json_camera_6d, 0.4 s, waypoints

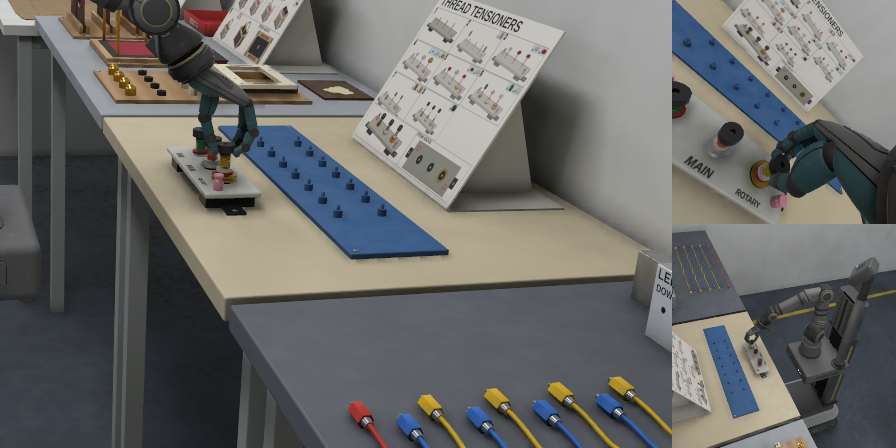R -154 -108 1559, -9 94 32, 97 1 23, 16, tips 8 25 104, 22 51 106, 6 55 106. Base. Camera 470, 8 -95 -31
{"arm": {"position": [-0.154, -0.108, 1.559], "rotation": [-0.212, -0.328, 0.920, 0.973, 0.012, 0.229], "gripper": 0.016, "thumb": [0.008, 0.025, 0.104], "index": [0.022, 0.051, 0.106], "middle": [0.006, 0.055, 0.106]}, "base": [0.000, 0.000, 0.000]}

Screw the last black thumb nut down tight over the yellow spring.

{"arm": {"position": [-0.155, -0.107, 1.559], "rotation": [0.004, -0.313, 0.950, 0.997, 0.079, 0.022], "gripper": 0.001, "thumb": [0.019, 0.047, 0.095], "index": [0.018, 0.038, 0.100], "middle": [0.004, 0.040, 0.099]}, "base": [0.000, 0.000, 0.000]}
